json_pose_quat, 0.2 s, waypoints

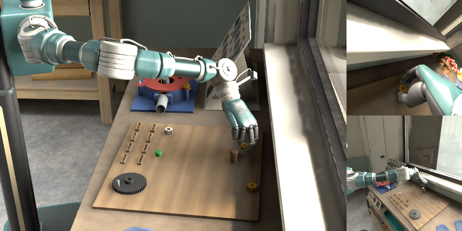R 624 -477 47, 0 0 -100, 31 -95 0, 17, tips 15 30 124, 23 62 125, 5 62 125, -10 42 56, -22 41 52. Base. Camera 152 -1812 906, 17 86 -47, 98 -21 -3
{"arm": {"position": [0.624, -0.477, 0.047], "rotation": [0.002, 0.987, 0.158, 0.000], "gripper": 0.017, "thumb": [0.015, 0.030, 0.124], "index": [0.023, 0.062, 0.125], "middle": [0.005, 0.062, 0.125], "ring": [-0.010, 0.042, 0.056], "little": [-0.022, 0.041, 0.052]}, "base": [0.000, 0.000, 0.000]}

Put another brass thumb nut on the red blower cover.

{"arm": {"position": [0.603, -0.381, 0.067], "rotation": [-0.002, 0.955, 0.297, 0.002], "gripper": 0.003, "thumb": [0.017, 0.044, 0.120], "index": [0.022, 0.054, 0.122], "middle": [0.006, 0.056, 0.122], "ring": [-0.011, 0.044, 0.055], "little": [-0.021, 0.040, 0.052]}, "base": [0.000, 0.000, 0.001]}
